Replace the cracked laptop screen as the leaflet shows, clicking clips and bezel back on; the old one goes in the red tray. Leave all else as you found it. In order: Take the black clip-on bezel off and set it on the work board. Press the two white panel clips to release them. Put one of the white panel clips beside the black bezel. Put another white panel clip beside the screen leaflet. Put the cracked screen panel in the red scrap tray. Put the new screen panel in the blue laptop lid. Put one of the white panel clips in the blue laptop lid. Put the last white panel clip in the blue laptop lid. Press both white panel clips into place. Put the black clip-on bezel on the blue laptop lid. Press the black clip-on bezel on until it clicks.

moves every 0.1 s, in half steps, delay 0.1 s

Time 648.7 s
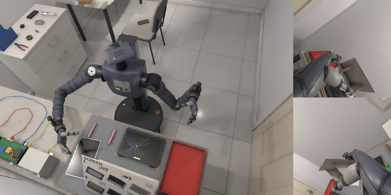C558 R364765344595489471471499404096t515488623i521606624m504606625r487607622l472604602e306796455 L532759381416489447447494585096t515512623i521394624m504394625r487393622l472396602e529838440

hold
R500498500 L500498500
R500492500e500492500 L500492500e500492500
R500484500e500484500 L500484500e498484500
R500476500e500476500 L500476500e498476500
R500470500e500470500 L500470500e498470500
R500462500e500462500 L500464500e500464502
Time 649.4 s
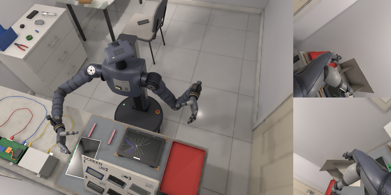C558 R364761344595489471471499404096t515488623i521606624m504606625r487607622l472604602e306790455 L532755381416489447447494585096t515512623i521394624m504394625r487393622l472396602e529833439

R500456502e500458500 L500458500e504458501
R500450502e498454500 L500450502e508454497
R500450500e498452498 L500448502e508454497
R500456500e500456500 L500456500e502458500
R500458500e500458500 L500460500e500460500
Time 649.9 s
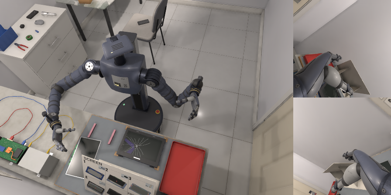C558 R364748344595489471471499404096t515488623i521606624m504606625r487607622l472604602e306778454 L532742381416489447447494585096t515512623i521394624m504394625r487393622l472396602e531820439

R500462500e500462500 L500462500e498462500
R500462500e500462500 L500460500e500460500
R500460500e500460500 L500460500e500460500
R500460500e500460500 L500460500e500460500
R500462500e500462500 L500462500e498462500
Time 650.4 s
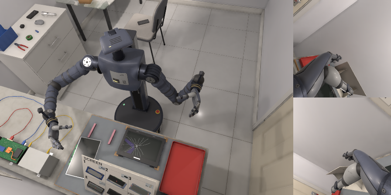C558 R364737344595489471471499404096t515488623i521606624m504606625r487607622l472604602e306767454 L532731381416489447447494585096t515512623i521394624m504394625r487393622l472396602e531809439

R500460500e500460500 L500460500e500460500
R500460500e500460500 L500460500e500460500
R500462500e500460500 L502462500e498460500
R500458500e500460500 L502460500e500460500
R500458500e500460500 L500458500e500460500
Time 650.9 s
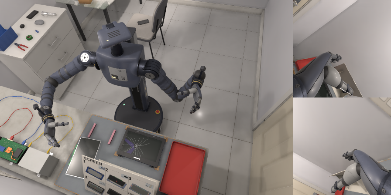C558 R364726344595489471471499404096t515488623i521606624m504606625r487607622l472604602e306756454 L532720381416489447447494585096t515512623i521394624m504394625r487393622l472396602e531798439

R500460502e500460502 L498460500e498460502
R500460502e500458502 L500458502e500460500
R500460500e500460500 L500460502e500460500
R500462500e500462500 L500462500e498462500
R500460500e500460500 L500460498e500460500
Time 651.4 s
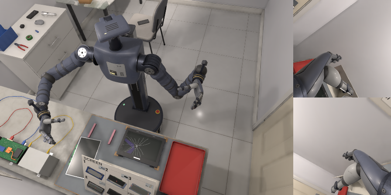C558 R364715344595489471471499404096t515488623i521606624m504606625r487607622l472604602e306745454 L532709381416489447447494585096t515512623i521394624m504394625r487393622l472396602e530787439

R500460500e500460500 L500460500e498460500
R500460500e500460500 L500460502e498460502
R500460500e500460500 L500460502e498460500
R500458500e500458500 L500458500e502458500
R500458500e500460500 L500458500e500460500
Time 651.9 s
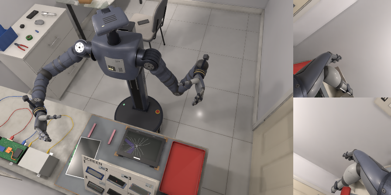C558 R364703344595489471471499404096t515488623i521606624m504606625r487607622l472604602e306733454 L532698381416489447447494585096t515512623i521394624m504394625r487393622l472396602e530776439

R500458500e500460500 L500460500e500460500
R500460500e500460500 L500460500e500460500
R500460500e500460500 L500460500e500460500
R500462500e500460502 L500462500e498460500
R500462502e500460502 L500462500e498460500
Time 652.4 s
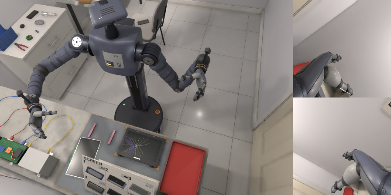C558 R364692344595489471471499404096t515488623i521606624m504606625r487607622l472604602e306722454 L532687381416489447447494585096t515512623i521394624m504394625r487393622l472396602e530765439

R500464502e502464502 L500462500e496462501
R500468500e502466500 L500468500e490464503
R500476500e502474500 L500478500e492474503
R500484500e500484500 L500486500e496484499
L500492500e500492500
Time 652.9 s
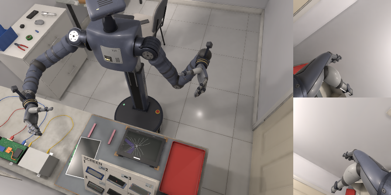C558 R364684344595489471471499404096t515488623i521606624m504606625r487607622l472604602e306715455 L532679381416489447447494585096t515512623i521394624m504394625r487393622l472396602e529757440

hold
R500498500
hold
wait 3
R500500500503500496500
R502502500505500491500
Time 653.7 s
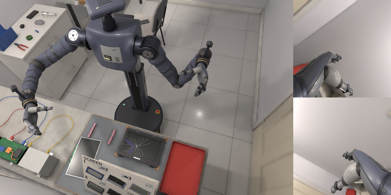C558 R364684344595489471471499404096t515488623i521606624m504606625r487607622l472604602e306714455 L532678381416489447447494585096t515512623i521394624m504394625r487393622l472396602e529756440

R502504500508500485500
R504506501511498479500
R504508501514498474500e506518503
R504510501516498470500e505518505
R504512503521498465500e507520505
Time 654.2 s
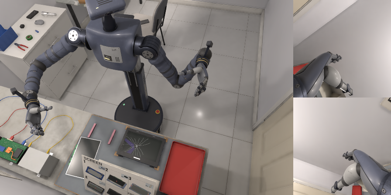C558 R365685344592474470473515405096t515488623i521606624m504606625r487607622l472604602e307717456 L532678381416489447447494585096t515512623i521394624m504394625r487393622l472396602e529756440

R504514503524498457500
R504516503525498453500
R501518504528496449500e508524511
R499524504530496444500e512532512
R497526504531496438500e512530514
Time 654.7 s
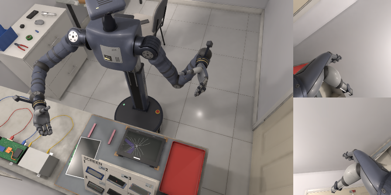C558 R365688344575445462489546412096t515488623i521606624m504606625r487607622l472604602e309724459 L532678381416489447447494585096t515512623i521394624m504394625r487393622l472396602e529756440

R497528506532496434500e512528516
R497534508534496432500e514530518
R495538507535494428500
R493540509535494424500
R492546513535496422500
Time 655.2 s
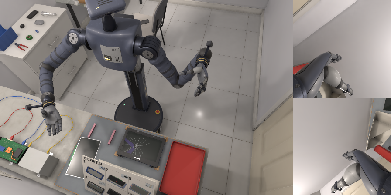C558 R362697345532424443531565431096t515488623i521606624m504606625r487607622l472604602e312731464 L532678381416489447447494585096t515512623i521394624m504394625r487393622l472396602e529756440

R494550515534496420500e518532527
R495552518532496416500e520534529
R497556522533496414500e520530531
R497558524531496413500e517528533
R498556526528496415500e519528533
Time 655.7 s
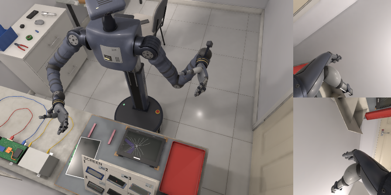C558 R358712349479443420578539452096t515488623i521606624m504606625r487607622l472604602e317739472 L532678381416489447447494585096t515512623i521394624m504394625r487393622l472396602e529756440

R502556529526498415500e519526535
R504556531526500415500e519522535
R505554533524500415500e519522535
R507552535522502416500e521520535
R507548535520504420500e519516535
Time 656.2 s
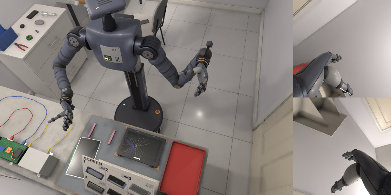C558 R358729357454494412587479456096t515488623i521606624m504606625r487607622l472604602e322745482 L532678381416489447447494585096t515512623i521394624m504394625r487393622l472396602e529756440

R509542536517506422500e519514535
R509538536515508425500e519514533
R509536534512508431500e517512533
R510532532509508435500e516508531
R508526531509508439500e514506528
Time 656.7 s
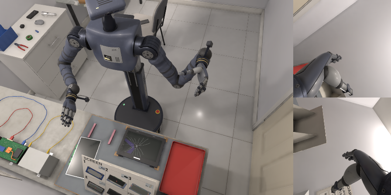C558 R361742367461539417552435445096t515488623i521606624m504606625r487607622l472604602e327749491 L532678381416489447447494585096t515512623i521394624m504394625r487393622l472396602e529756440

R508522529508508443500e514506528
R506520527507508449500e513506524
R505516523506510456500e513504522
R505514521503510462500e512502518
R503510519503508466500e508502517
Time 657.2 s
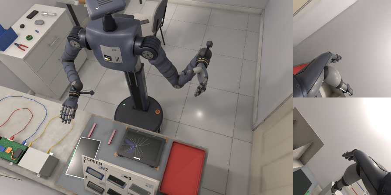C558 R363748375479559422511422438096t515488623i521606624m504606625r487607622l472604602e331750498 L532678381416489447447494585096t515512623i521394624m504394625r487393622l472396602e529756440

R504510515504506472500e506502513
R503506510503504480500e505500509
R501504508500504486500e503500508
R499502504499502492500e501500504
hold
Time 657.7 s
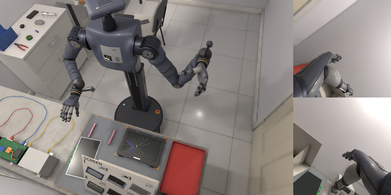C558 R364751378489564424491423437096t515488623i521606624m504606625r487607622l472604602e332750501 L532678381416489447447494585096t515512623i521394624m504394625r487393622l472396602e529756440

R500500500
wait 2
B500500501
B500500506
B499500513
B498500520
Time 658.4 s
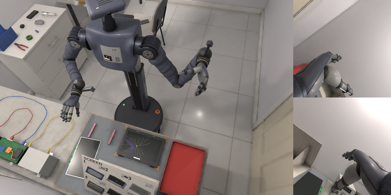C558 R366751377491564424492423436096t515488623i521606624m504606625r487607622l472604602e332750499 L533678383417489445446494584096t515512623i521394624m504394625r487393622l472396602e530756441

L502500502 B498500527
B498500534
L502500502 B497500541
R502500498 B496500546
B496500552
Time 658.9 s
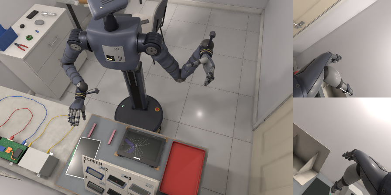C558 R381751370501564423501423436096t515488623i521606624m504606625r487607622l472604602e331750485 L547678399425489434435494575096t515512623i521394624m504394625r487393622l472396602e534756456

B496500557
B496500562
B495500566
L500500500 B495500571
B495500575
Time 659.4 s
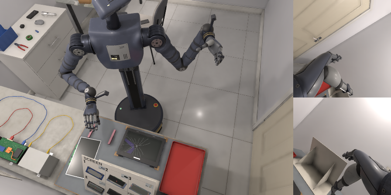C558 R410751362520564426516423438096t515488623i521606624m504606625r487607622l472604602e333750462 L564678430443489418418494557096t515512623i521394624m504394625r487393622l472396602e538756482

B494500577
L500500502 B494500579
B494500582
R500500500 B494500584
B494500584
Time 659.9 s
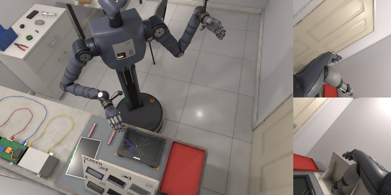C558 R448751362541564435534423446096t515488623i521606624m504606625r487607622l472604602e345750434 L574678474471489405405494530096t515512623i521394624m504394625r487393622l472396602e533756516

B494500584
B493500583
B493500582
B494500580
B495500578
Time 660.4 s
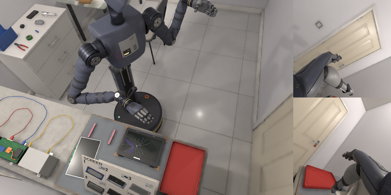C558 R485751375559564451549423459096t515488623i521606624m504606625r487607622l472604602e364750411 L569678519502489401400494499096t515512623i521394624m504394625r487393622l472396602e518756547

B495500575
B494500572
B494500567
B495500563
L500498500 B496500558
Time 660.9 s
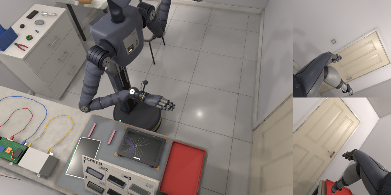C558 R512751393570564468558423474096t515488623i521606624m504606625r487607622l472604602e386750396 L555678556528489405404494473096t515512623i521394624m504394625r487393622l472396602e498756568

B496500552
R500500498 L503500496 B496500545
B497500539
B498500533
R498500498 B498500527
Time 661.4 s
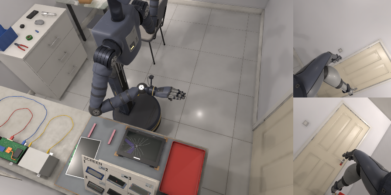C558 R526751409574564481562423484096t515488623i521606624m504606625r487607622l472604602e401750390 L542678576543489411410494457096t515512623i521394624m504394625r487393622l472396602e483756579

L502500498 B498500520
B499500512
L500500498 B500500505
B505500501
B516500499
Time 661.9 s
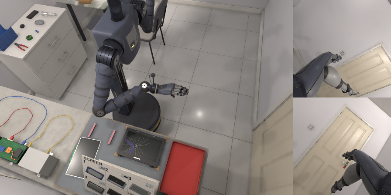C558 R529750413575564484563423487096t515488623i521606624m504606625r487607622l472604602e406750389 L538678580547489413412494453096t515512623i521394624m504394625r487393622l472396602e480756581

R502502498 B530500498
B542500497
B551500498
B557500498
B560500498
